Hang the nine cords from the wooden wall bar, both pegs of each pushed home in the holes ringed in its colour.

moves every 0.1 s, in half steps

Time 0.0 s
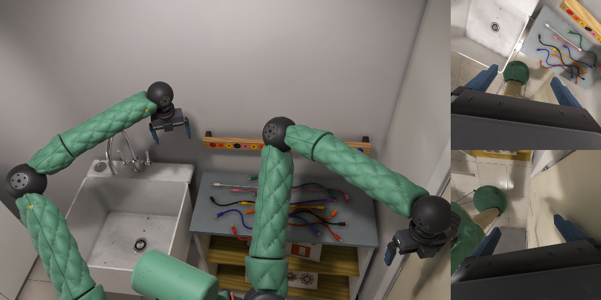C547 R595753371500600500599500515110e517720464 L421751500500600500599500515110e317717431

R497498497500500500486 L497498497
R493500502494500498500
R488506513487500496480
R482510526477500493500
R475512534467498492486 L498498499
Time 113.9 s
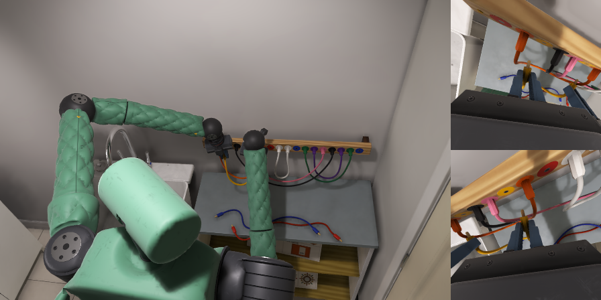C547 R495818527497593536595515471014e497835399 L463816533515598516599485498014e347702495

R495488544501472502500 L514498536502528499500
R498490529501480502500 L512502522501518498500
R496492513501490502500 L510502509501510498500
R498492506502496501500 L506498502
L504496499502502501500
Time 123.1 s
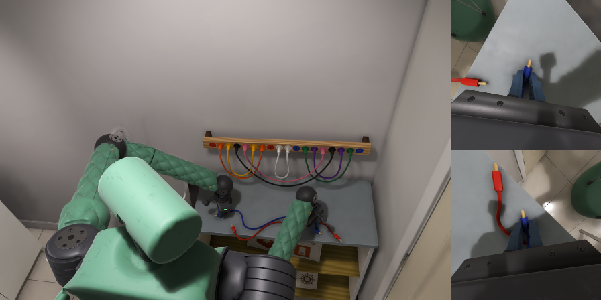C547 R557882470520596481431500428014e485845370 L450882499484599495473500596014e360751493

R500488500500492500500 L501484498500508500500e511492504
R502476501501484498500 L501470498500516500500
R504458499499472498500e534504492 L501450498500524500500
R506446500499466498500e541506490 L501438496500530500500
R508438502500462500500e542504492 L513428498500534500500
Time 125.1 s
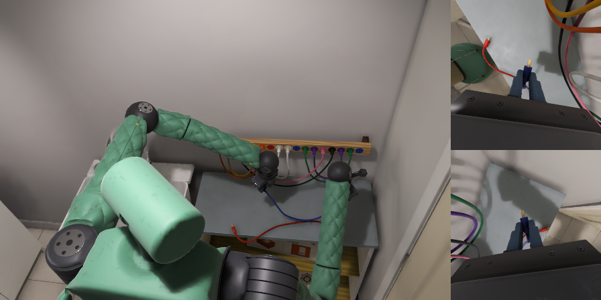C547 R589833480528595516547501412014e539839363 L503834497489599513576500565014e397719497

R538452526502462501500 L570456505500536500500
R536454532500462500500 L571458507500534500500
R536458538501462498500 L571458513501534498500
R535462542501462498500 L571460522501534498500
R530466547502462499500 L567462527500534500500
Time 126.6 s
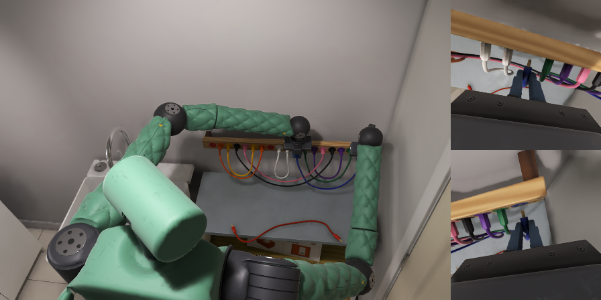C547 R607817515506594534599500483014e571816384 L541817526502599517599500486014e422718491

R498494501500496500500
L496496499500502500500
hold
hold
hold
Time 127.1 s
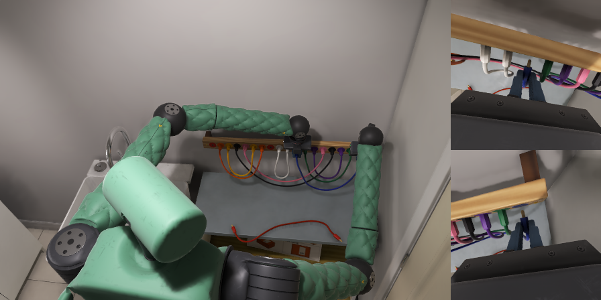C547 R607817516505594534599500484014e571815385 L541817526503599517599500485014e422718491

hold
hold
L494494498
R494494498 L492494498
hold
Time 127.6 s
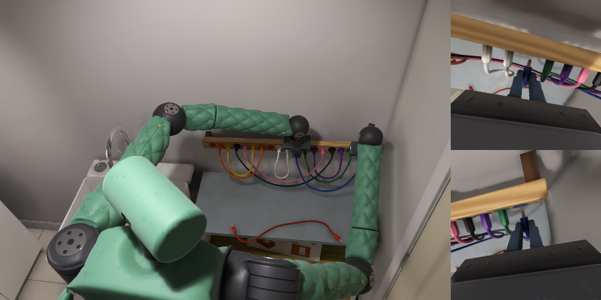C547 R607817516505594534599500484014e571815385 L541817526503599517599500485014e422718491

R494494498 L496496499
hold
hold
hold
hold
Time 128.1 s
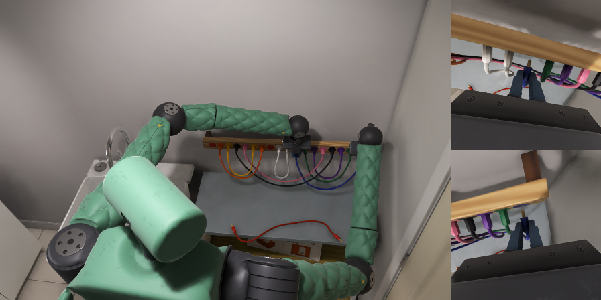C547 R607817516505594534599500484014e571815385 L541817526503599517599500485014e422718491

hold
hold
hold
R500494506 L498498506502500501500
R502494515 L498498514
R504494522 L500498521502500499500
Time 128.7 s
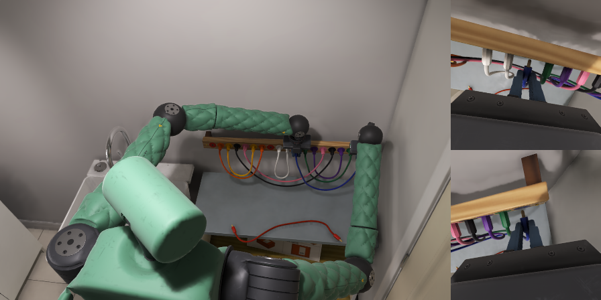C547 R607817517505594534599500484014e571814387 L541817528502598518599500485014e422718491

R503496526 L501496525
R501496525 L499496529
R501496525 L499498529502500501500
R499496516502500499500 L497498518
hold
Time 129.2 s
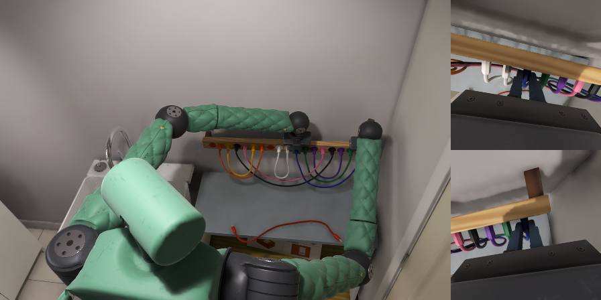C547 R608816521505594533599500484014e571812391 L542817531502599517599500484014e424720490

R500496508 L498498512
R500496506 L497498510
R499496504 L498498506
R498496501 L497498503
R498496499502500499500 L496498501
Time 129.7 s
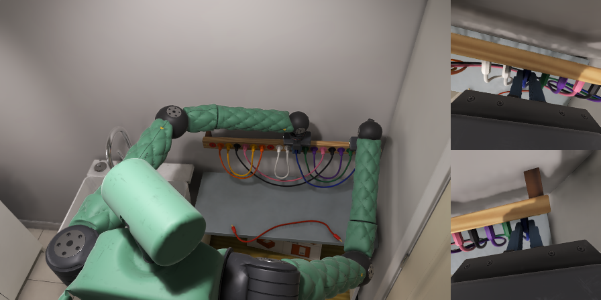C547 R608817521505594533599500484014e571812391 L542817531502599517599500484014e424720490

R497496497502500499514 L496498499502500499514
hold
hold
R497496497500500500500
hold
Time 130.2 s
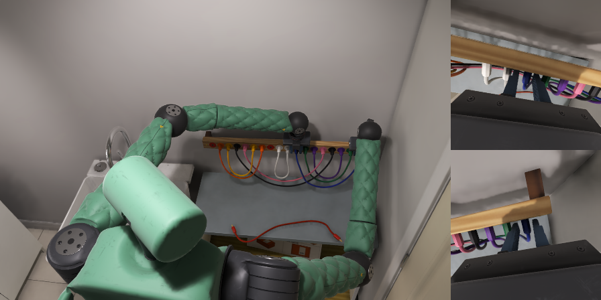C547 R608817522505594534599500484028e571813390 L541817532503598518599500485028e423720491

hold
hold
hold
hold
hold
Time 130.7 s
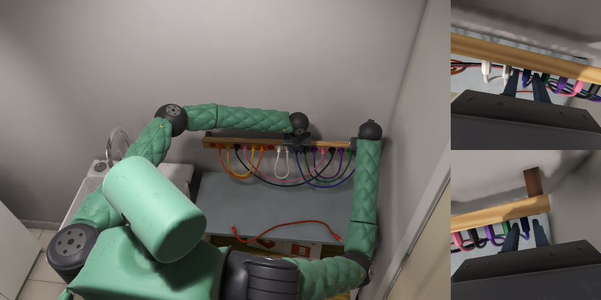C547 R608817521505594534599500484028e571813390 L541817531503598518599500484028e423719491

hold
hold
R498496499
L497496497
hold
hold
